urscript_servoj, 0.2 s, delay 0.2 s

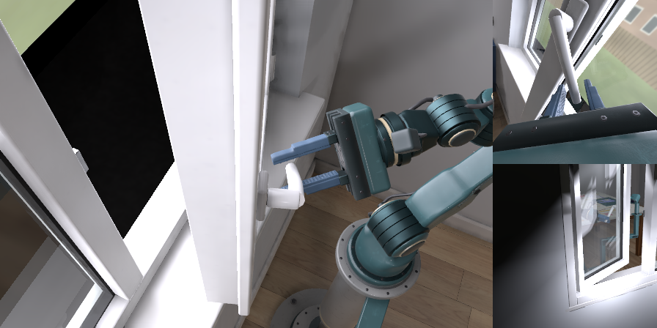R joints -52 -54 132 13 22 -47, 189 146 1347, 75 63 -19, 56 -46 69, 36. Camera 109 445 1870, 22 -47 -85, -90 -43 1
servoj([-0.9105, -0.9353, 2.3124, 0.2270, 0.3842, -0.8265])
rq_move(172)

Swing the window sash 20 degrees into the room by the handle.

servoj([-0.8492, -1.0794, 2.3085, 0.1462, 0.4847, -0.8238])
rq_move(138)
